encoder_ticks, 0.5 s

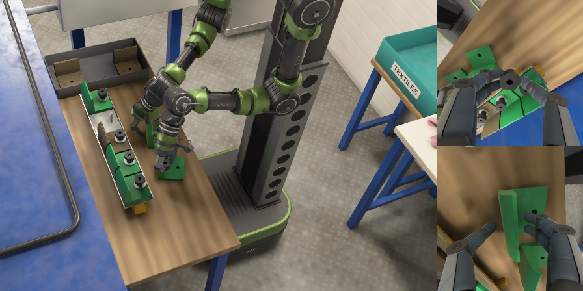R joints -38 1 84 -29 -67 -119, 427 5 887, -11 3 -99, -96 27 12, 46, tips 0 -32 146, 12 31 147, -12 31 147. L joints -6 -7 113 -29 -79 -134, 463 237 1018, 0 0 -100, 74 67 0, 25, tips 0 22 145, 12 -19 146, -12 -20 146. Torso joints 816. Base. Camera 872 1172 2438, -33 -52 -79, -91 41 11
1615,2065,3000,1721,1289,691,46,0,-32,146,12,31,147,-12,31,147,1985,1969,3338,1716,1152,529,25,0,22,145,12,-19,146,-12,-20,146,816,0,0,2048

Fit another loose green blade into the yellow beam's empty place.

1616,2064,3000,1721,1291,691,30,0,-23,146,12,23,147,-12,22,147,1985,1970,3338,1716,1152,529,10,0,0,137,12,0,138,-12,-1,138,816,0,0,2048
